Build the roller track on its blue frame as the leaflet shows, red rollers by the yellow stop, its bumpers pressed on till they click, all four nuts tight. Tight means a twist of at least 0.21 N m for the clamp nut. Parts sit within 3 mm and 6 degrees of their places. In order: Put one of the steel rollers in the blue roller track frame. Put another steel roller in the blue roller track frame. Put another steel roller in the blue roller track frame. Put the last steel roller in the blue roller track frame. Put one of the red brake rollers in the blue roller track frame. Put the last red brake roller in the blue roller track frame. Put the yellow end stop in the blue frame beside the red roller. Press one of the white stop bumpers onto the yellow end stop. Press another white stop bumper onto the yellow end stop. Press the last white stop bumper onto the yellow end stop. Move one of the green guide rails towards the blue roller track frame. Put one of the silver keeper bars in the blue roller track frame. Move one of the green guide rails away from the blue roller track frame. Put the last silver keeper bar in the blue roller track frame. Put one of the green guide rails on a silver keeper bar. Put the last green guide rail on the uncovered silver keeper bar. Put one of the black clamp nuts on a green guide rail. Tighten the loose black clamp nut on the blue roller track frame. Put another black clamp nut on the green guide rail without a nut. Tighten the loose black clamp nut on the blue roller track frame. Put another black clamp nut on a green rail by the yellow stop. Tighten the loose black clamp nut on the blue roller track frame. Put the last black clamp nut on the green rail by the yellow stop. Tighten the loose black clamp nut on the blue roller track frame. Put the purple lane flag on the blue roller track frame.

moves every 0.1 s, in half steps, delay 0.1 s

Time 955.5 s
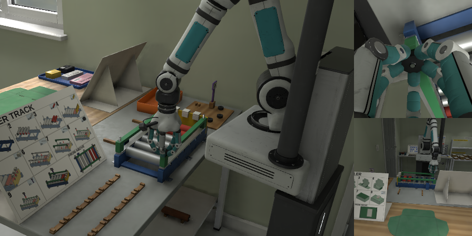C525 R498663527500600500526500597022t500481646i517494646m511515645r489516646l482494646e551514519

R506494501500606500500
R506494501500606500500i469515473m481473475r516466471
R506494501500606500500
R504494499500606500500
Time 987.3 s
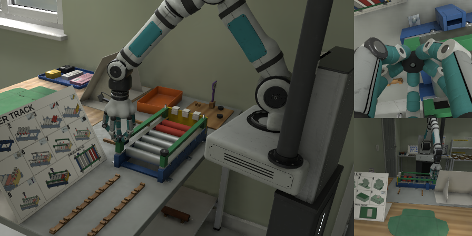C525 R457663546500600500600500495022t500481646i518494645m512515646r489516646l482493645e527527528

R503496500500478500500t500500499i500500499m500500499r500500499
R503498500500462500500t500500499i500499499m500500499r500500499l500501499
R503498500500434500500t500497499i502498499m501502499r499502499l498500499
R503498500500410500500t500496500i502498499m502502499r499503499l497500499
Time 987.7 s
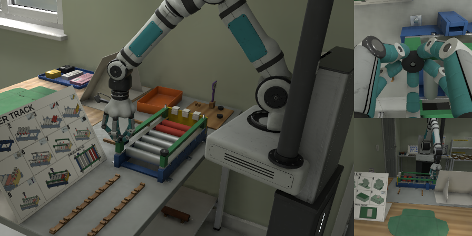C525 R457662546500600500598500519027t500479645i521494646m514517646r487517646l479492646e527527528

R503498500500400500500t500497500i502498499r499503499
R503498500498396501500t500499500i501500500m501501500l499500500
R503498500498396501500t500499501i502500501m501502501r498501501l499500501
R503498500500396500500i502500501m501503501r498501501l499500501
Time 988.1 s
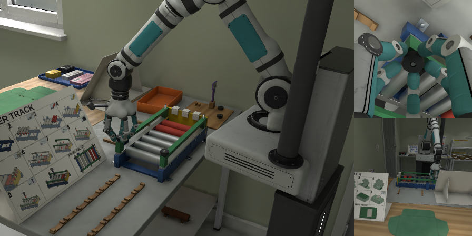C525 R457662546500600500560500580032t500476645i523493645m515518646r486520645l477492645e527527528

R503498500500396500500t500498501l498500501
R503498500500396500500
R503498500500398500500m500501500
R503498500500398500500i501499501
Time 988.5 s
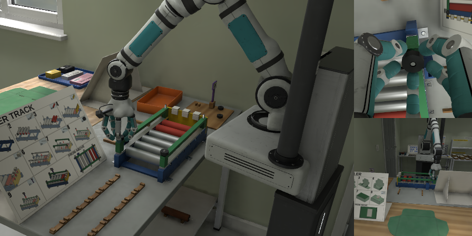C525 R457662546500600500487500599036t500474646i524492646m516521646r485521646l475492646e527527528

R503498500500396500500
R503498500500396500500
R503498500500396500500
R503498500500396500500
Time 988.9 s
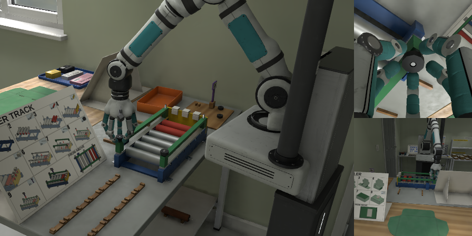C525 R457662546500600500428500569036t500474646i525492647m516521646r485521646l475492646e527527528

R503498500500396500500
R503498500500398500500
R503498500498398501500
R503498500498396501500
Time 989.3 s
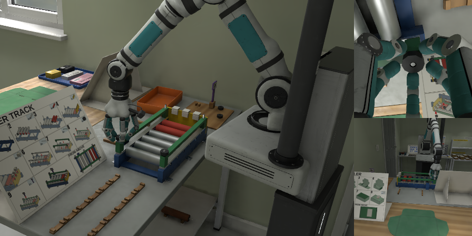C525 R457662546500600500400500490036t500474646i525492647m516521646r485521646l475492646e527527528

R503498500500396500500
R503498500501396502500
R503498500501396502500
R503498500500396500500
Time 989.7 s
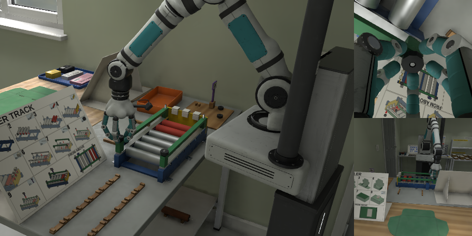C525 R457662546500600500428500430036t500474646i525492647m516521646r485521646l475492646e527527528

R503498500500396500500
R501498502500398500500
R503498500500398500500
R503498500500396500500
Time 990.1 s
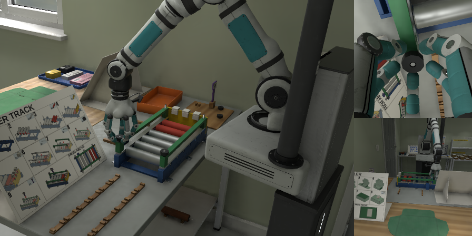C525 R457662546500600500506500400036t500474646i525492647m516521646r485521646l475492646e527527528

R503498500501396502500
R503498500500396503500
R503496500500396500500
R503496500500424500500
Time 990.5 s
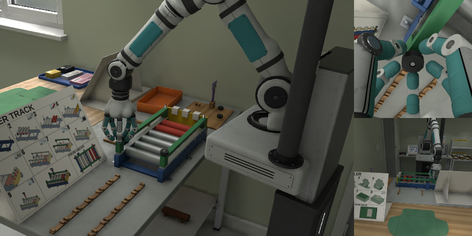C525 R457662546500600500574500433036t500474646i525492647m516521646r485521646l475492646e527527528

R503498500500466500500
R503498500500492500500
hold
hold
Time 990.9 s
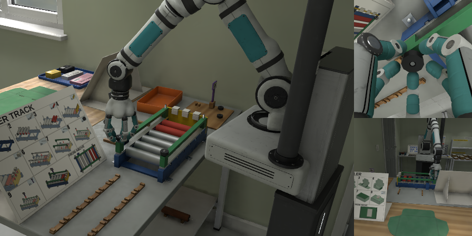C525 R457662546500600500589500454036t500474646i525492647m516521646r485521646l475492646e527527528

Rt500504500i496502500m498497500r502498500l503501500
R503498500500502500500t500505500i495502500m497496500r502497500l504501500
R503498500500506500500i495502500r503497500l504501500
R501498502498510501500t500505500i495502500m497496500r503497500l505501500
R503498500498536501500t500505500i499500499m497496500r503497500l504502500
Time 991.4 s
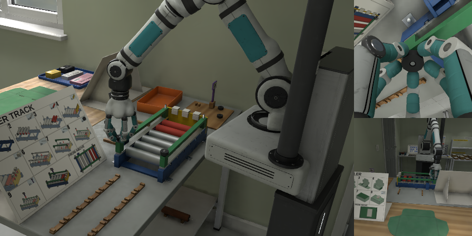C525 R457662546500600500588500452029t500478647i521493647m514518647r486519646l478493646e527527528

R503498500500574500500i499500499m497496500r502496500l505502500
R503500500500598500500t500506497i490504495m494493496r504493496l509502496
R503500500500606500500t500517489i474509484m485481484r513480485l524506484
R503500500500606500500t500524483i465512475m479473474r519473476l533509475
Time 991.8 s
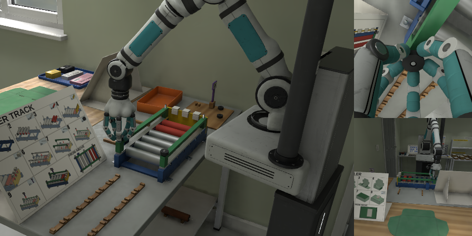C525 R457662546500600500557500418024t500480647i521493647m513516647r488517647l480494647e527527528

R503498500500606500500t500523485i468510477m481475477r518475478l531508477
R503496500500606500500t500526482i464511472m478472473r521472474l535509472
R503496500500606500500t500527481i463511470m477471470r522471471l537509469
R503496500500606500500l537508469
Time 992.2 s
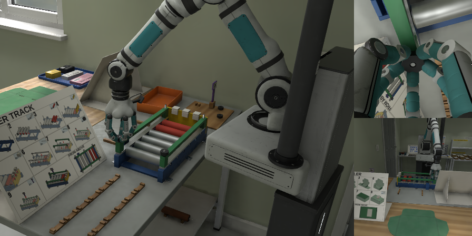C525 R457663546500600500482500402021t500482646i519495646m512514646r489515645l481495646e527527528

R503496500500606500500i462510470
R503496500500606500500t500527480i462510469m476470469l538508469
R503496500500606500500r523471471
R503496500500606500500
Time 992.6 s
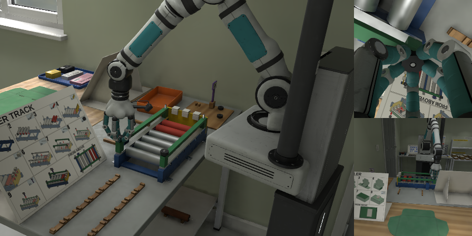C525 R457663546500600500423500436021t500482646i518495646m512514646r489515645l482495646e527527528

R503496500498606501500t500528480i461510468m475470468r523470470l539507468
R503496500498606501500
R503494500500606500500
R503494500500606500500
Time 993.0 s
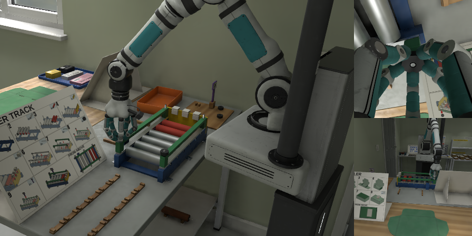C525 R457663546500600500400500509021t500482645i518495646m512514646r489515645l482495646e527527528

R503496500500606500500
R503494500500606500500m475470467r524470469l539507467
R503494500500606500500
R503494500500606500500
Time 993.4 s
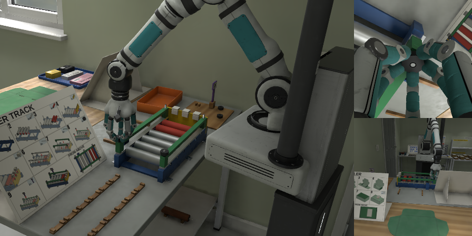C525 R457663546500600500444500583021t500482645i518495646m511515646r489515645l482495646e527527528

R503494500500606500500
R503494500500606500500
R503494500500606500500
R503494500500606500500
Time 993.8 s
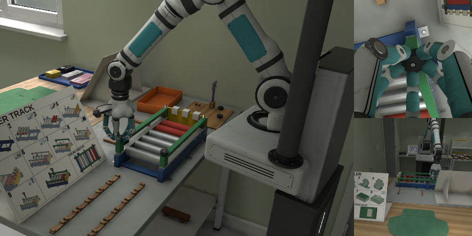C525 R457663546500600500509500600021t500482645i518495646m511514646r489515645l482495646e527527528

R503494500500606500500i461509468r525471469l540506466
R503494500500606500500
R503494500500606500500
R503494500500606500500
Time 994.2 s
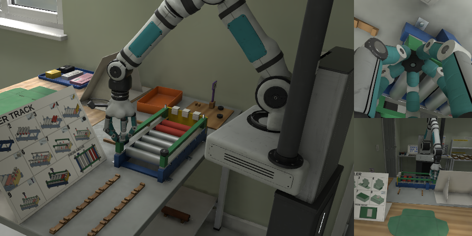C525 R457663546500600500583500556021t500482645i518495646m511514646r489515645l482495646e527527528

R503494500500592500500
R503494500500554500500
Ri460508468
hold
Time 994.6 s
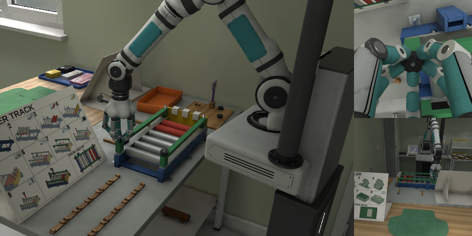C525 R457663546500600500600500497021t500482645i518495646m511514646r489515645l482495646e527527528

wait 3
R503492500
R503490500
Ri460507468m474471467r525472469l540505466
hold
hold
Rt500520488i472506482m481479481r518480483l529505481
R503490500500498500500t500505498i492501497m495494497r505495497l508501497
R503492500500494500500t500499500i500500501m500501500r500501500l500499500
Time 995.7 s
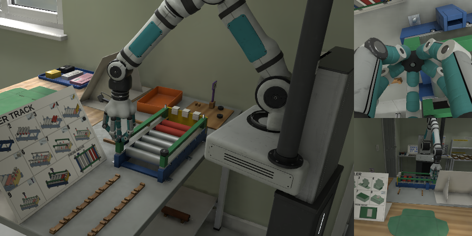C525 R457663546500600500600500497021t500481646i519495646m511514646r489515645l482494646e527527528

R503492500500488500500i500500499
R503494500500478500500t500500499i500500499m500500499r500500499l500500499
R503498500500462500500t500500499i500500499m500500499r500500499l500500499
R503500500500434500500t500497499i502499499m502502499r499502499l497500499
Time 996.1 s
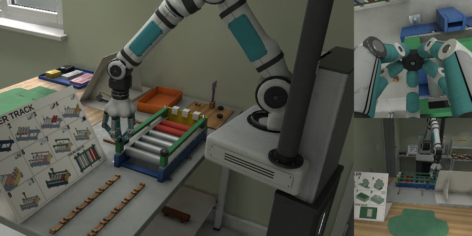C525 R457662546500600500600500506026t500479646i521495647m512517646r487517646l480493647e527527528

R503498500498408501500t500496499i503498499m503503499r499503499l496499499
R503498500498394501500r499503499
R503498500500392500500t500499500m501501500r500501500l499500500
R503500500500392500500t500500501m501501501r499501501l499500501
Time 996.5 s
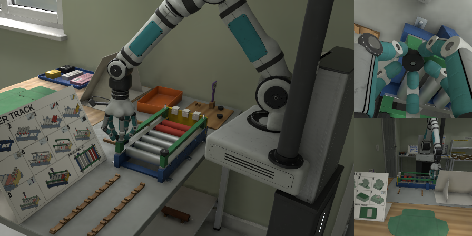C525 R457662546500600500578500563032t500475645i523493646m515519645r486519645l477493646e527527528

R503498500500392500500t500499501i501499501m500502501r499501501l499499501
R503498500500390500500r499501501
R503498500500390500500m500501501r499501501
R503498500498392501500
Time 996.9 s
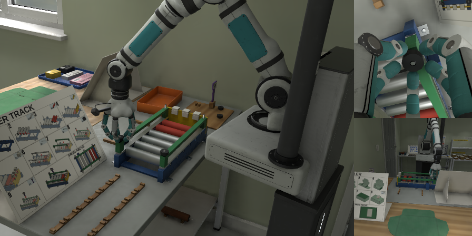C525 R457662546500600500508500600035t500474646i525492647m515521646r485520646l476492646e527527528

R503498500498392501500
R503498500500392500500
R503498500501392502500
R503498500500392500500
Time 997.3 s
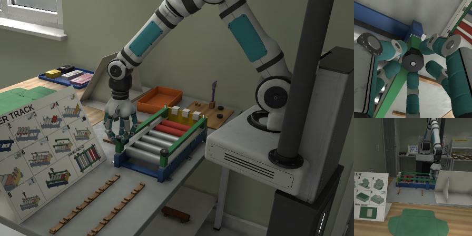C525 R457662546500600500442500581036t500474646i525492647m515521647r484521646l475492646e527527528

R503498500500392500500
R503498500500392500500
R503498500500392500500
R503496500500392500500
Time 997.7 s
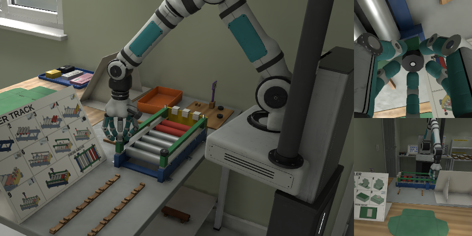C525 R457662546500600500400500505036t500474646i525492647m515521647r484521647l475492646e527527528

R503498500500392500500
R503498500500390500500
R503498500500390500500
R503498500498392501500
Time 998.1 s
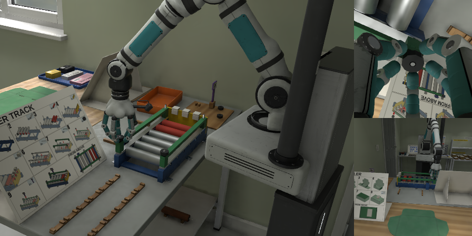C525 R457662546500600500428500431036t500474646i525492647m515521647r484521647l475492646e527527528

R503498500498392501500
R501498502501392502500
R501498502501392502500
R503498500500392500500
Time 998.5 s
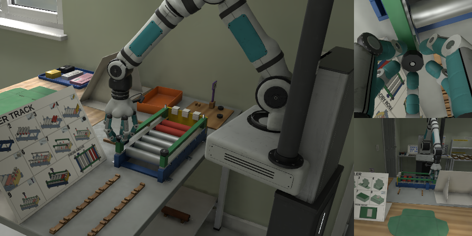C525 R457662546500600499490499401036t500474646i525492647m515521647r484521647l475492646e527527528

R503498500500392500500
R503498500500392500500
R503498500500398500500
R503498500498436501500
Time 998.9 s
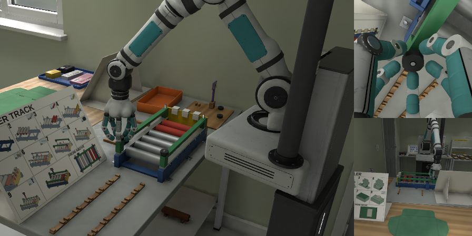C525 R457662546500600500572500430036t500474646i525492647m515521647r484521647l475492646e527527528

R503496500498476501500
hold
R503498500
hold
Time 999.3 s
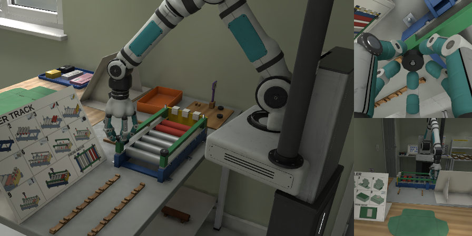C525 R457662546500600499589499454036t500474646i525492647m515521647r484521647l475492646e527527528

hold
R503500500
R503502500
hold
hold
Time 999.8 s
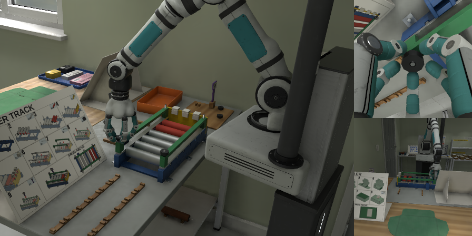C525 R457663546500600499589499454036t500474646i525492647m515521647r484521647l475492646e527527528

hold
R503498500501502502500t500502500i497501500m498497500r502498500l503501500
R503498500501504502500t500504500i495502500m497495500r503496500l504502500
R503498500500506500500i495502500m497495500l504502500
R503498500500518500500t500504501i494502500m496495500r503496500l505502500
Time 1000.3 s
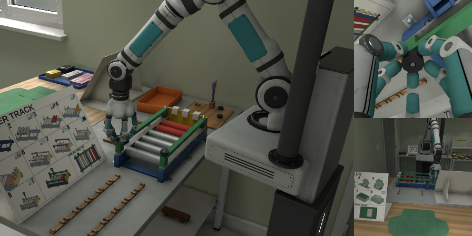C525 R457663546500600500588500452030t500477646i522493647m513518647r486519647l478493647e527527528

R503498500500552500500t500504501i495501500r503496500l505501500
R503498500500586500500t500505500i499500499m499499499r501500500l502500500
R503498500500602500500t500510494i485506491m490487491r509488492l514504492
R503500500500606500500t500519488i471510480m482476480r517476481l528508481
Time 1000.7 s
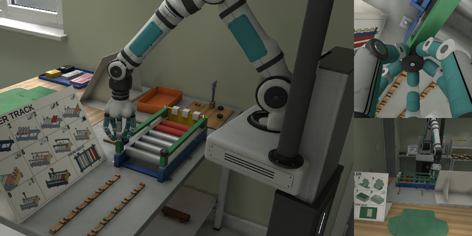C525 R457662546500600500558500418026t500480648i520493647m512516648r488518647l480494647e527527528

R503498500500606500500t500521486i469511478m480474477r518473478l531509478
R503496500500606500500t500522485i468512475m479472475r520472476l532508476
R503496500500606500500t500524483i466514472m477470471r522471472l535509472
R503496500500606500500t500525482i465515471m477470470r522470471l536509471
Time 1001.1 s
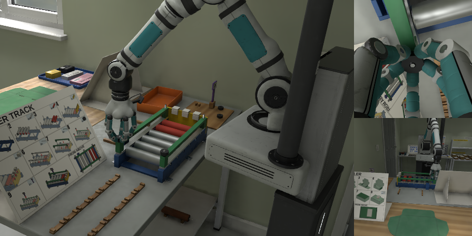C525 R457663546500600500483500401022t500481646i517492646m511514646r488516646l481496646e527527528

R503496500500606500500i465515470m476469469r523469470l537509470
R503496500500606500500t500526481i464516468m475468467r524468468l538508469
R501494502500606500500t500527481i463516467m475467466r524468467l539508468
R501494502500606500500m475467465l539508467
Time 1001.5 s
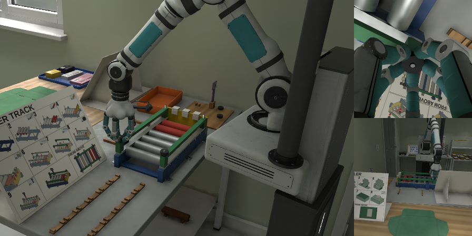C525 R457663546500600500424500435021t500482645i517493646m511514646r488515646l481496646e527527528

R503494500500606500500
R503494500500606500500
R503494500500606500500
R503494500500606500500
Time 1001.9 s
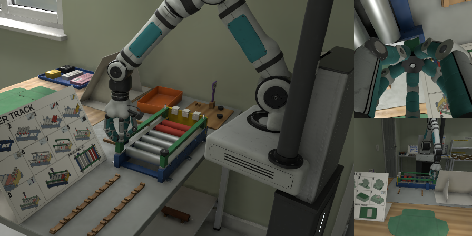C525 R457663546500600500401500517021t500482645i517493646m511514646r488515646l482496646e527527528

R503494500500606500500i463517467
R503494500500606500500
R503494500500606500500
R503494500500606500500
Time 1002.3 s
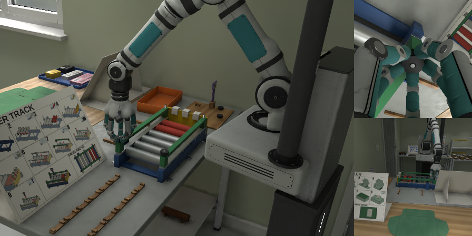C525 R457663546500600500443500582021t500482645i517493646m511514646r488515646l482496646e527527528

R503494500500608500500
R503494500500608500500i464518467m474468465r525468467l539507467
R503494500500606500500
R503494500500606500500
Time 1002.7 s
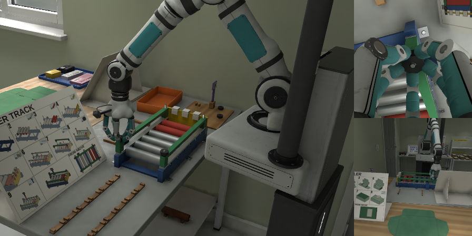C525 R457663546500600500518500598021t500482645i517493646m511515646r488515646l482495646e526527528

R503494500498606501500
R503494500498606501500
R503494500500606500500
R504494499500606500500
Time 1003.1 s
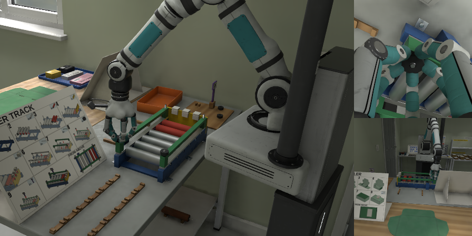C525 R457663546500600500582500557021t500482645i517494646m511515646r488515646l482495646e526527528

R504494499500606500500
R503494500500580500500
R503494500500536500500i464518467m475467465r526469466
Rt500524483i467518471m476469469r525471470l537507471
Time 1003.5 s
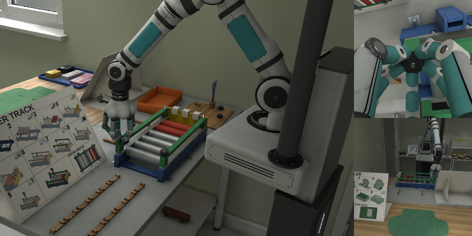C525 R457663546500600500600500496021t500482645i517494646m511515646r488515646l482495646e526527528

Rt500519488i473516479m480474477r522477478l531504479
Rm480475478r521477479
Rl530505479
Rm480474477
R504490499
hold
Rt500520487i471517477m479473475r523476476l532506477
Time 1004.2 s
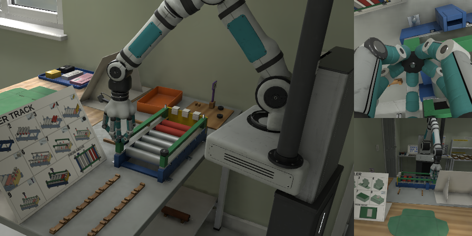C525 R457663546500600500600500496022t500481645i518494646m511515646r488515646l482494646e526527528

Rt500523485i468518473m477470471r525473472l535507473
Rt500526482i465518468m476467466r526470468l538508469
Rt500521486i470515476m479473475r522475476l532507477
Rt500507496i489506494m492490494r508491494l512503494
R503490500498498501500t500499500i501500500m500501500r500501500l499500500
R503492500498494501500
R503494500500490500500t500499500m500501500r500501500
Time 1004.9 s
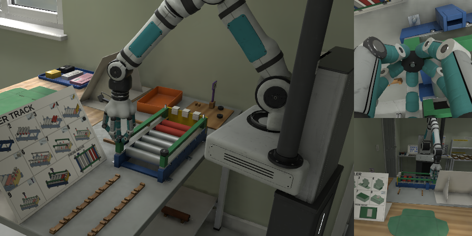C525 R457663546500600500600500497025t500479646i519493647m512516647r487516647l480494647e527527528

R503496500500478500500i500500499m500500499r500500499l500500499
R503498500500462500500t500498499i502500499m501501499r499502499l498499499
R503498500500436500500t500496499i504499499m503503499r498503499l496498499
R503498500500410500500i503499500
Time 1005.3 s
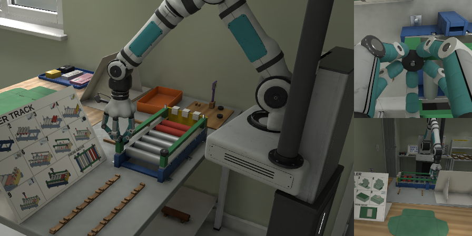C525 R457662546500600500598500519029t500477646i521493646m512518647r486518646l479494646e527527528

R503498500500398500500t500498500l498499500
R503498500500396500500t500500501i502499501m502502501r500501501l499500501
R503498500498396501500t500500501m501501500r500501501l499500501
R503498500498398501500t500499501i502500500m501501500
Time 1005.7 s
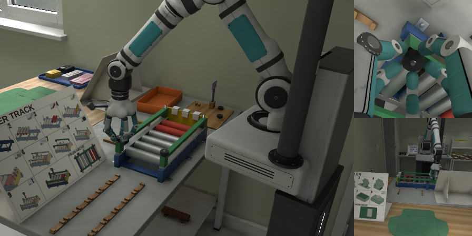C525 R457662546500600500559500581035t500475646i524492646m515521647r484520646l476492646e527527528

R503498500500398500500r500501500
R503498500500396500500
R503498500500396500500
R503498500500396500500
